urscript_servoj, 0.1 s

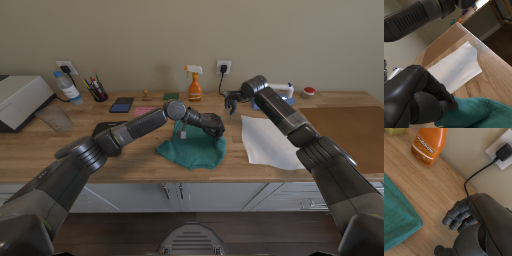R joints 60 28 -49 70 45 -67 18, 643 -197 988, 0 0 -100, 98 21 0, 35, tips 15 22 124, 21 71 125, 4 71 125, -13 72 121, -27 74 109. L joints 60 19 -68 88 92 -49 -38, 443 -105 1007, 1 -35 -94, -3 94 -35, 0, tips 12 -52 122, 21 -47 124, 3 -53 127, -13 -47 122, -27 -49 109. Torso joints 388. Base. Head 0 48. Camera 73 -1 1479, 67 0 -74, 0 -100 0
servoj([1.0417, 0.4866, -0.8575, 1.2278, 0.7815, -1.1643, 0.3139]) # right
rq_move(163) # right
set_thumb([0.015, 0.022, 0.124]) # right
set_index([0.021, 0.071, 0.125]) # right
set_middle([0.004, 0.071, 0.125]) # right
set_ring([-0.013, 0.072, 0.121]) # right
set_little([-0.027, 0.074, 0.109]) # right
servoj([1.0419, 0.3376, -1.1792, 1.5316, 1.6040, -0.8593, -0.6559]) # left
rq_move(255) # left
set_thumb([0.012, -0.052, 0.122]) # left
set_index([0.021, -0.047, 0.124]) # left
set_middle([0.003, -0.053, 0.127]) # left
set_ring([-0.013, -0.047, 0.122]) # left
set_little([-0.027, -0.049, 0.109]) # left
set_torso([0.388])
set_base([0.000, 0.000, 0.0000])
set_head([-0.0014, 0.8355])

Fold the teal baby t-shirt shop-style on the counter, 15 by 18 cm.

rq_move(162) # right
set_thumb([0.015, 0.021, 0.124]) # right
set_index([0.021, 0.072, 0.125]) # right
servoj([0.9824, 0.3666, -1.1167, 1.5108, 1.7202, -0.8828, -0.8234]) # left
set_thumb([0.022, -0.092, 0.092]) # left
set_index([0.017, -0.022, 0.109]) # left
set_middle([0.005, -0.035, 0.116]) # left
set_ring([-0.013, -0.048, 0.122]) # left
set_little([-0.027, -0.050, 0.110]) # left
set_base([0.000, 0.000, 0.0001])
set_head([-0.0044, 0.8336])
